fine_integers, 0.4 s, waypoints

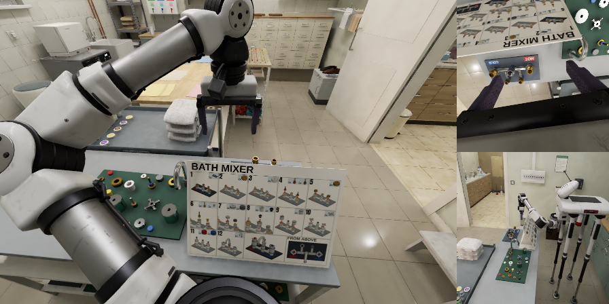R 621 -3 1215, 0 -1 -100, 0 100 -1, 110. Base. Camera 254 0 1461, 75 0 -66, 0 -100 0
62083,-293,121543,13,31399,-145,11000,0,0,0

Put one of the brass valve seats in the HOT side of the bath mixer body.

62066,-322,121554,13,31397,-146,11000,1870,4779,-444
